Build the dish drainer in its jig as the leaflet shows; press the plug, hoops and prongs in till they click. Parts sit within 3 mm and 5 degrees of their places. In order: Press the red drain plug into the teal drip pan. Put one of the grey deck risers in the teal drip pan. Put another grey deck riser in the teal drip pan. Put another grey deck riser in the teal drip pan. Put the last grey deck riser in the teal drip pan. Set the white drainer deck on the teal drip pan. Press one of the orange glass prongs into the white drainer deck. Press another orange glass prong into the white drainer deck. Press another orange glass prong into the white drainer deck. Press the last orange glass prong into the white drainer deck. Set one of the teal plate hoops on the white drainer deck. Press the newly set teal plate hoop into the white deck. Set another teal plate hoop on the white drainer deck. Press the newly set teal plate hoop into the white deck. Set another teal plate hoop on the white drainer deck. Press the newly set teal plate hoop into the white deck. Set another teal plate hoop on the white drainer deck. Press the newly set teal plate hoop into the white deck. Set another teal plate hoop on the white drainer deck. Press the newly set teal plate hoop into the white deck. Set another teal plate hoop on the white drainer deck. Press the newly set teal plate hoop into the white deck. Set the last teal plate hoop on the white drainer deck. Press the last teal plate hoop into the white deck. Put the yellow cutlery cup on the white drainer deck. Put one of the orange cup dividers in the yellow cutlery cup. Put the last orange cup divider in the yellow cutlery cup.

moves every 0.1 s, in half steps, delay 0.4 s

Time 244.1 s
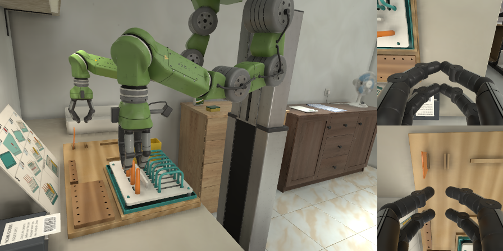C516 R383581523498600498589503546014t519485647i518516646m482515646r482484646e463521535 L473565386500600500545500411000t519507646i518494646m482494646r482506646e532520433

Lt500497499r500497499
hold
hold
hold
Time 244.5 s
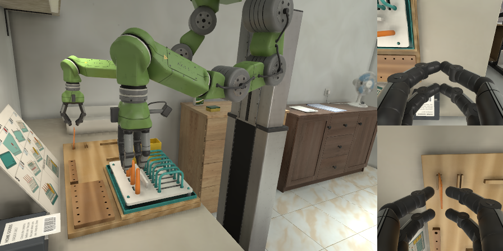C516 R372588529497600497589504546014t519485647i518516646m482515646r482484646e451515537 L473565386500600500545500411000t519507646i518494646m482494646r482506646e532520433

hold
hold
R502498500
hold
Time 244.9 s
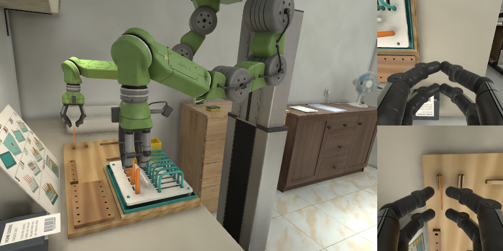C516 R372588528495600498589505546014t519485647i518516646m482515646r482484646e451516537 L473565386500600500545500411000t519506646i518494646m482494646r482507646e532520433

hold
R506510501497500505500
R508522501496500509500
R508528501
R504526499t500504499i500498500m500498500r500502500
R502520500t500506499i500496500m500496500r500505500
